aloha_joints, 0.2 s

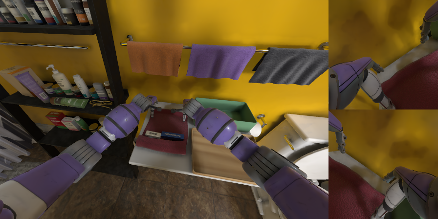R joints 77 14 -60 72 8 -59 57, 669 -37 38, 21 0 -98, 98 0 21, 96, tips 15 -9 124, 23 101 126, 7 103 125, -10 40 66. L joints 64 22 -36 79 11 -55 34, 669 160 37, 21 0 -98, -98 0 -21, 96, tips 15 9 124, 23 -99 126, 7 -103 125, -10 -40 66. Torso joints 410. Base. Head 9 45. Camera 174 13 534, 70 11 -70, 16 -99 0
[1.110, 0.380, -0.621, 1.374, 0.194, -0.967, 0.591, 1.00, 0.015, 0.009, 0.124, 0.023, -0.099, 0.126, 0.007, -0.103, 0.125, -0.010, -0.040, 0.066, 1.335, 0.251, -1.049, 1.255, 0.138, -1.035, 0.993, 1.00, 0.015, -0.009, 0.124, 0.023, 0.101, 0.126, 0.007, 0.103, 0.125, -0.010, 0.040, 0.066, 0.410, 0.000, 0.000, 0.000, 0.161, 0.779]

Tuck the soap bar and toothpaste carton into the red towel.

[1.114, 0.382, -0.620, 1.380, 0.204, -0.982, 0.587, 1.00, 0.015, 0.010, 0.123, 0.024, -0.103, 0.125, 0.007, -0.103, 0.125, -0.010, -0.040, 0.065, 1.337, 0.253, -1.048, 1.261, 0.140, -1.040, 0.991, 1.00, 0.015, -0.009, 0.124, 0.023, 0.103, 0.126, 0.007, 0.103, 0.125, -0.010, 0.040, 0.066, 0.410, 0.000, 0.000, 0.000, 0.163, 0.779]
